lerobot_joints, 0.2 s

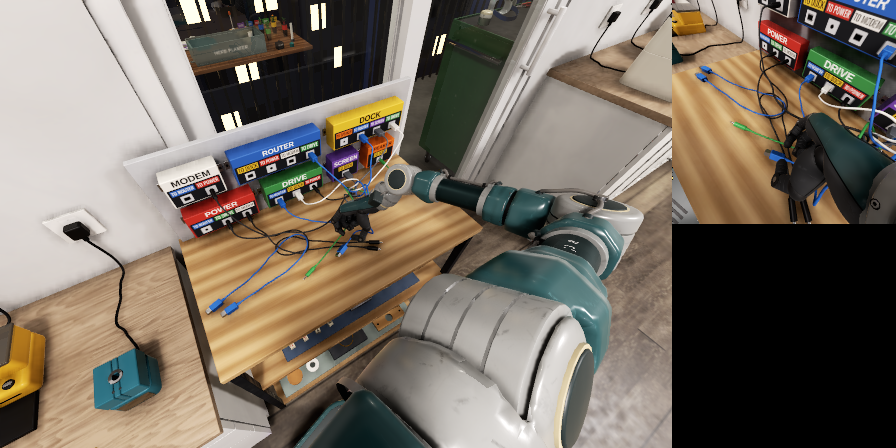R joints -34 69 16 98 102 -48 -16, 380 -388 66, -18 40 -90, 98 18 -11, 10, tips 18 29 106, 18 64 108, 6 43 74, -10 40 66, -21 39 59. Torso joints 758. Base. Head -46 52. Camera 104 -60 672, 43 -44 -79, -72 -70 0
{"j1.pos": -34.5, "j2.pos": 68.5, "j3.pos": 16.0, "j4.pos": 97.9, "j5.pos": 102.2, "j6.pos": -48.3, "j7.pos": -16.3, "grip.pos": 10, "thumb_x.pos": 17.7, "thumb_y.pos": 29.4, "thumb_z.pos": 106.1, "index_x.pos": 17.7, "index_y.pos": 64.4, "index_z.pos": 107.7, "middle_x.pos": 6.5, "middle_y.pos": 43.4, "middle_z.pos": 74.2, "ring_x.pos": -9.9, "ring_y.pos": 40.1, "ring_z.pos": 66.1, "little_x.pos": -21.2, "little_y.pos": 39.5, "little_z.pos": 59.4, "t1.pos": 757.6, "forward.pos": 0.0, "left.pos": 0.0, "turn_left.pos": 0.0, "pan.pos": -45.8, "tilt.pos": 51.6}

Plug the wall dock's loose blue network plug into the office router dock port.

{"j1.pos": -22.3, "j2.pos": 69.3, "j3.pos": 3.5, "j4.pos": 90.6, "j5.pos": 105.1, "j6.pos": -50.8, "j7.pos": -18.1, "grip.pos": 10, "thumb_x.pos": 17.7, "thumb_y.pos": 29.2, "thumb_z.pos": 106.4, "index_x.pos": 17.7, "index_y.pos": 64.2, "index_z.pos": 107.7, "middle_x.pos": 6.4, "middle_y.pos": 43.5, "middle_z.pos": 74.3, "ring_x.pos": -10.0, "ring_y.pos": 40.2, "ring_z.pos": 65.6, "little_x.pos": -20.9, "little_y.pos": 39.5, "little_z.pos": 59.4, "t1.pos": 757.6, "forward.pos": 0.0, "left.pos": 0.1, "turn_left.pos": 0.0, "pan.pos": -45.8, "tilt.pos": 51.6}
